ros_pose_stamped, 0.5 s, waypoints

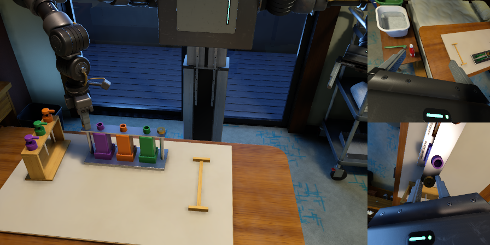R 481 -364 160, 0 0 -100, 82 57 0, 34. L 480 429 347, 69 -34 -64, -42 -91 3, 110. Base. Camera 1289 56 820, -79 -9 -61, -12 99 1
right_pose: {position: {x: 0.4811, y: -0.3644, z: 0.1596}, orientation: {x: 0.463, y: 0.887, z: -0.001, w: 0.002}}
right_gripper: {position: 0.0343}
left_pose: {position: {x: 0.4797, y: 0.4286, z: 0.3467}, orientation: {x: 0.884, y: -0.190, z: 0.413, w: 0.105}}
left_gripper: {position: 0.1100}
base: {forward: 0.0000, left: 0.0000, turn_left: 0.000}

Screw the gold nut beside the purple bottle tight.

right_pose: {position: {x: 0.4812, y: -0.3643, z: 0.1593}, orientation: {x: 0.452, y: 0.892, z: -0.002, w: 0.002}}
right_gripper: {position: 0.0183}
left_pose: {position: {x: 0.4796, y: 0.4285, z: 0.3468}, orientation: {x: 0.884, y: -0.190, z: 0.413, w: 0.104}}
base: {forward: -0.0001, left: 0.0000, turn_left: 0.000}
